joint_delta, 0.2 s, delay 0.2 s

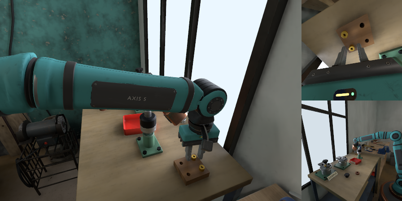R joints -23 11 93 0 76 -81, 708 274 18, 0 0 -100, -97 -25 0, 32. Camera 602 -98 437, -9 87 -49, 100 9 -1

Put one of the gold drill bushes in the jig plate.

R500500501500499495468
